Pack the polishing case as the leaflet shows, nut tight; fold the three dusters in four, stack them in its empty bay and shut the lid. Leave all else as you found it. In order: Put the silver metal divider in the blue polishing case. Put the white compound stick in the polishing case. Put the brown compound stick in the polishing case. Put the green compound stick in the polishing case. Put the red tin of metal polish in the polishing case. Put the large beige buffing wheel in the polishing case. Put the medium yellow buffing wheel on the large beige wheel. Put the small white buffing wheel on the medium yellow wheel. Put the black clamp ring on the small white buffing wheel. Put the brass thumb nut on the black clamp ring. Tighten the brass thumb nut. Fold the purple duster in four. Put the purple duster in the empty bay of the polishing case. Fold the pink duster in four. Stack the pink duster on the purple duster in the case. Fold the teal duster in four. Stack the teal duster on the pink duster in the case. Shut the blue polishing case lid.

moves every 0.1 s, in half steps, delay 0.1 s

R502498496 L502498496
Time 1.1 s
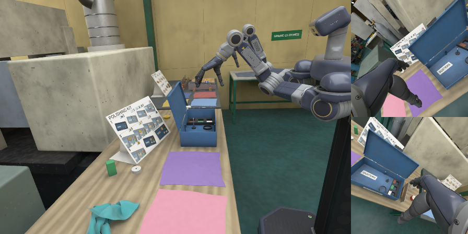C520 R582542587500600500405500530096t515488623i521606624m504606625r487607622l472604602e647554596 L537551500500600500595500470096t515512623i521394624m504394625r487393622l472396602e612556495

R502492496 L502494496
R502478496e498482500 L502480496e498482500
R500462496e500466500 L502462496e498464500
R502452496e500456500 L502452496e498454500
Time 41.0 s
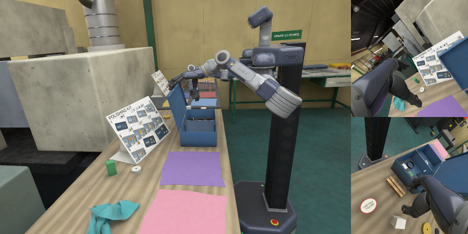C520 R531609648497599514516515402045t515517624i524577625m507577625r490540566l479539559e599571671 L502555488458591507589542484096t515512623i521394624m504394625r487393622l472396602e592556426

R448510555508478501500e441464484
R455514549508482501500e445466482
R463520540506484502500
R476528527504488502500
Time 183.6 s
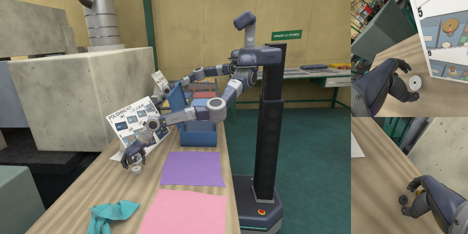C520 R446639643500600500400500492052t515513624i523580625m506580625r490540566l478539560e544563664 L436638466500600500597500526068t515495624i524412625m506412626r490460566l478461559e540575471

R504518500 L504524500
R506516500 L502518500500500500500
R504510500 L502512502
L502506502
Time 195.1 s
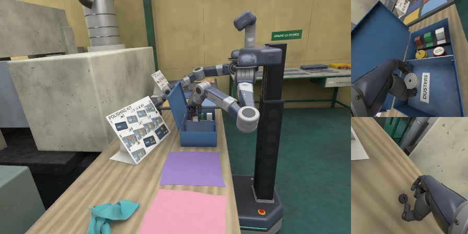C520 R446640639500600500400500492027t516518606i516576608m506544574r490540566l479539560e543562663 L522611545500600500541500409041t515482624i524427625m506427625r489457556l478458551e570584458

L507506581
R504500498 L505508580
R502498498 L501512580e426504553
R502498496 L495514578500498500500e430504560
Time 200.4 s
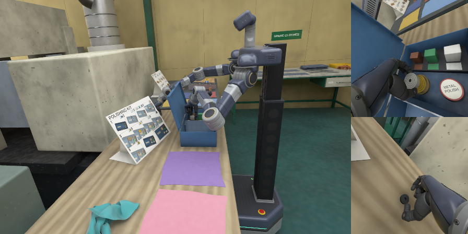C520 R446641638500600500400500492027t516518606i516576608m506544574r490540566l479539560e543562662 L520624584500600500543500409041t515482624i524427625m506427625r489457556l478458551e539591485

L502506498
L502506498
L502508498
L502510498
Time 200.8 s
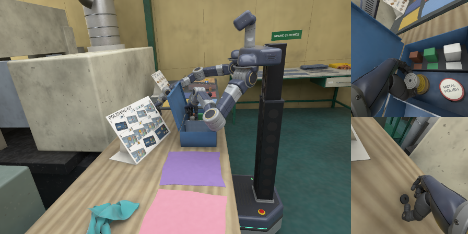C520 R446641638500600500400500492027t516518606i516576608m506544574r490540566l479539560e543562662 L520626584500600500543500409041t515482624i524427625m506427625r489457556l478458551e540592484

L502510498
L502508500
L502508500
L502512498
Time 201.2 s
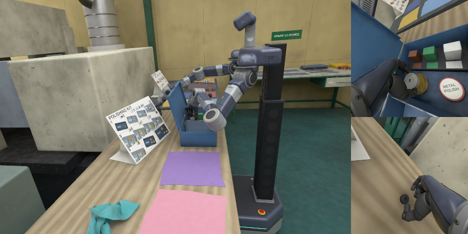C520 R446641638500600500400500492027t516518606i516576608m506544574r490540566l479539560e543562662 L520628584500600500543500410041t515482624i524427625m506427625r489457556l478458551e541593484

L502514498
L502516498
L504512498
L504508498e498496498
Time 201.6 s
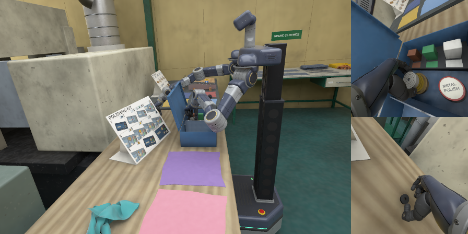C520 R446641638500600500400500492027t516518606i516576608m506544574r490540566l479539560e543562662 L520630584500600500543500410040t515482624i524426625m506427625r489457556l478458551e542594484

L504506500t503487498i499509498
Lt503488499i499511498m499505499
Lt502490499m500503500
Lt501490499i500507499m500503500
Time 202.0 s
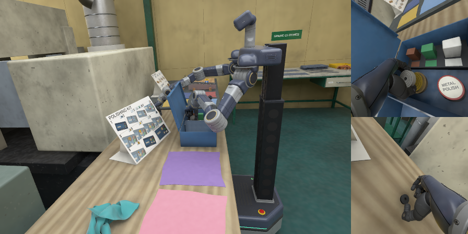C520 R446641638500600500400500492027t516518606i516576608m506544574r490540566l479539560e543562662 L520631584500600500543500410027t516475624i523433624m506434623r489457556l478458551e542594484

Lt501489498i500507499m500503500
Lt501487498i499507499
Lm500502499
Lt502487497i499507498
L502500500t501490498i500506499m500501500
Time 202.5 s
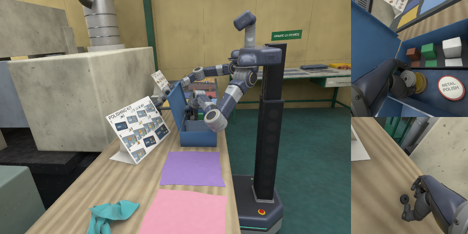C520 R446641638500600500400500492027t516518606i516576608m506544574r490540566l479539560e543562662 L520631584500600500543500410025t515476624i523434625m506438623r489457556l478458551e542594484

Lt501497500i500502500m500500501
Lt500501500i500499500m500498501
Lt500502500i499498500m500497500
Lt500503500i500497500m500495500
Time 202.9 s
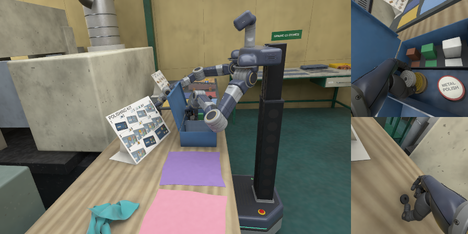C520 R446641638500600500400500492027t516518606i516576608m506544574r490540566l479539560e543562662 L520631584500600500543500409027t515477625i524433625m506438624r489457556l478458551e542594484

Lt500504500i500496500m500495500
Lt501512499i500488500m500485501r500501502l500502504
Lt500510500m500486502r500502506l500501503
Lt500506500i500491500m500488501r500501504l501502506
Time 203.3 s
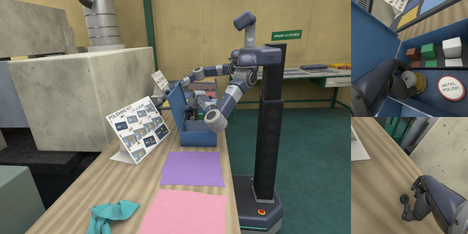C520 R446641638500600500400500492027t516518606i516576608m506544574r490540566l479539560e543562662 L520631584500600500542500409038t515482624i524427625m506430624r490457557l478459551e542594484

hold
Lr501502503l500500503
Lr501502504l500500502
hold
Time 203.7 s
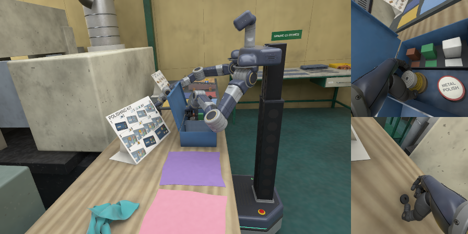C520 R446641638500600500400500492027t516518606i516576608m506544574r490540566l479539560e543562662 L520631584500600500543500409055t515488624i524418625m506419625r490459561l478461557e542594484

Lr500500502l501500502
Lr499499502l501500502
hold
hold
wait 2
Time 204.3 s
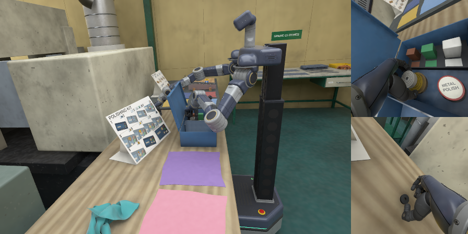C520 R446641638500600500400500492027t516518606i516576608m506544574r490540566l479539560e543562662 L520631584500600500543500409055t515488624i524418625m506418625r490460566l479460560e542594484

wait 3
L502492500
L502486500
L502482502
L502484502
L502490500
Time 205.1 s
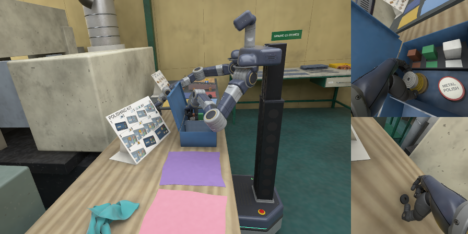C520 R446641638500600500400500492027t516518606i516576608m506544574r490540566l479539560e543562662 L520629584500600500543500410055t515488624i524418625m506418625r490460566l479460560e541593484

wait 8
L502498498
hold
L504500498
L504500498
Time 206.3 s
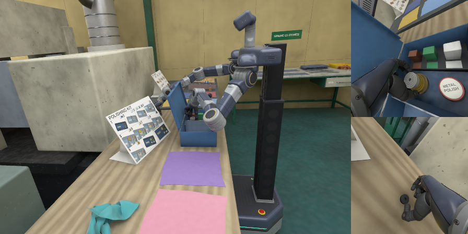C520 R446641638500600500400500492027t516518606i516576608m506544574r490540566l479539560e543562662 L520627584500600500543500410055t515488624i524418625m506418625r490460566l479460560e540592484

hold
hold
L502498498
hold
hold
L502500498
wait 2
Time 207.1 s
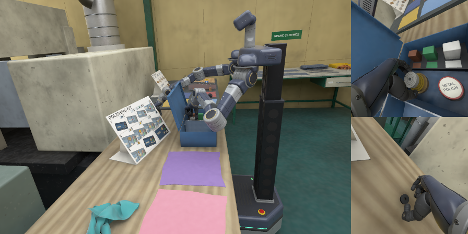C520 R446641638500600500400500492027t516518606i516576608m506544574r490540566l479539560e543562662 L521628583500600500543500409055t515488624i524418625m506418625r490460566l479460560e541593484

L504498498
hold
hold
hold
L502500498
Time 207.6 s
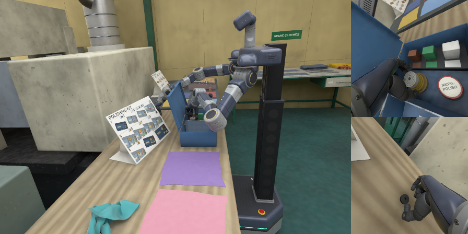C520 R446641638500600500400500492027t516518606i516576608m506544574r490540566l479539560e543562662 L521627583500600500543500409055t515488624i524418625m506418625r490460566l479460560e541593483

hold
hold
hold
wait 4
L502488500
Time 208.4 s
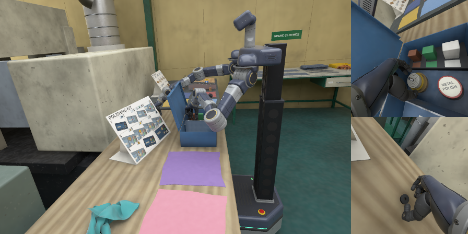C520 R446641638500600500400500492027t516518606i516576608m506544574r490540566l479539560e543562662 L521628583500600500543500409055t515488624i524418625m506418625r490460566l479460560e541593483

R502500500 L502474500
R502502500 L502462498
L502456496
R504502498 L505454486
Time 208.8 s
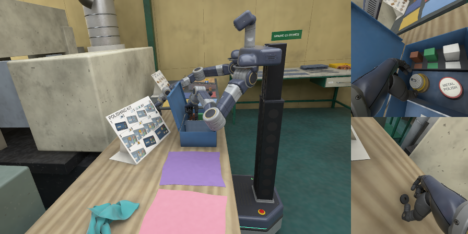C520 R446641638500600500400500492027t516518606i516576608m506544574r490540566l479539560e543563662 L521623583500600500543500410055t515488624i524418625m506418625r490460566l479460560e539591484

R504502500502502500500 L506454474500502500500
R504504500 L507458454e515476461
R502502498500500500500 L510466437500504500500e534478444
R502504498 L511470427500506500500
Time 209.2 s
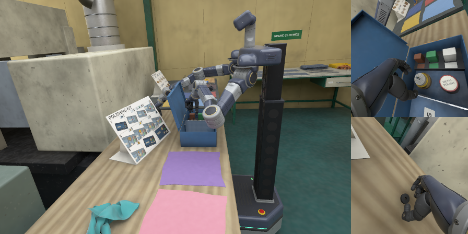C520 R446642638500600500400500493027t516518606i516576608m506544574r490540566l479539560e543563662 L522613577500600500542500409055t515488624i524418625m506418625r490460566l479460560e540586479

R502504500 L509472426500506500500
R502504500 L507472426502506500500
R502504500 L503474426
R504504500 L499474426502506500500
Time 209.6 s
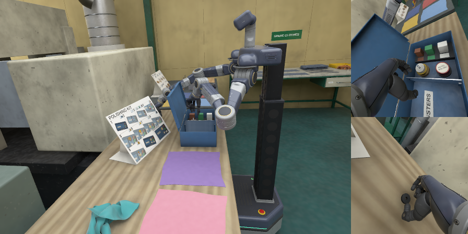C520 R446643638500600500400500493027t516518606i516576608m506544574r490540566l479539560e543564661 L523607561499600501538502407055t515488624i524418625m506418625r490460566l479460560e552584466

R504506500 L497474426502506500500
R504506500 L495476424502506500500e562492470
R502504500 L493476425504506500500e558492476
R502504500 L493476425504506500500
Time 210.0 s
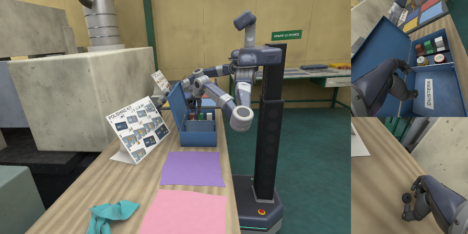C520 R446645638500600500400500493027t516518606i516576608m506544574r490540566l479539560e543565661 L522601545499600504534504406055t515488624i524418625m506418625r490460566l479460560e567583458

R502504500 L493476425504506500500
R502504500 L493476425504506500500
R504504500 L493476425502506502500
R504504500 L489476425502506502500e521486489
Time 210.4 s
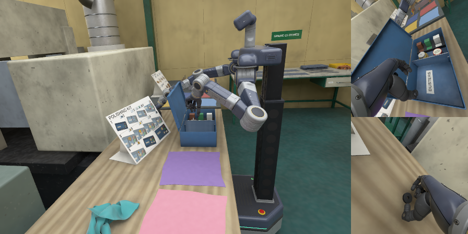C520 R446646638500600500400500493027t516518606i516576608m506544574r490540566l479539560e543566660 L520596528498600508530508405055t515488624i524418625m506418625r490460566l479460560e579583456

R504504502 L485476427504506500500e511482491
R502506500 L481474429504506500500e501482492
R502506500 L478474430504506500500e495482492
R504504500 L476476430504506500500e486480493
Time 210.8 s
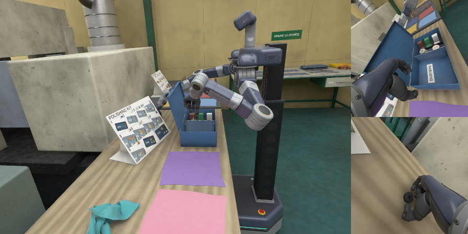C520 R446647638500600500400500493027t516518606i516576608m506544574r490540566l479539560e543567659 L517591512497599511525511404055t515488624i524418625m506418625r490460566l479460560e582580454

R504502502 L474476432504506502500e484478493
R502504502 L476476436504506502500e482476493
R502504500 L478478440504504500500e480476493
R504502500 L481480451502504500500
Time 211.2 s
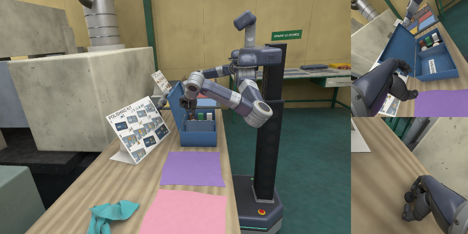C520 R446649638500600500400500493027t516518606i516576608m506544574r490540566l479539560e543568659 L511586497497599515520515403055t515488624i524418625m506418625r490460566l479460560e580576452

R504502502 L485482459502504500500
L490486467
R504500500 L494490476502500502500
R504500500 L497494488500500502500
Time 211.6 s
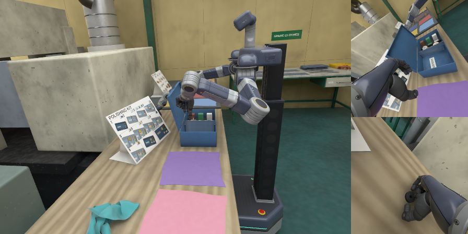C520 R446649638500600500400500493027t516518606i516575607m506544574r490540566l479539560e543569659 L507582487497598517518518403055t515488624i524418625m506418625r490460566l479460560e576572451

hold
hold
hold
hold
hold
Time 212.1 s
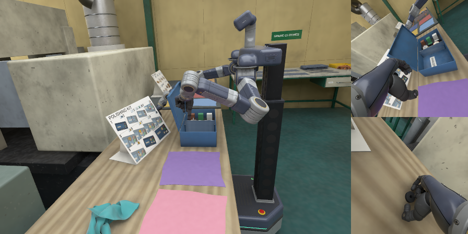C520 R446650638500600500400500493027t516518606i516576607m506544574r490540566l479539560e543569659 L506582485497598517518518403055t515488624i524418625m506418625r490460566l479460560e576571451

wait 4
L504498504
Ri499501501
L502498502
hold
hold
R502504500
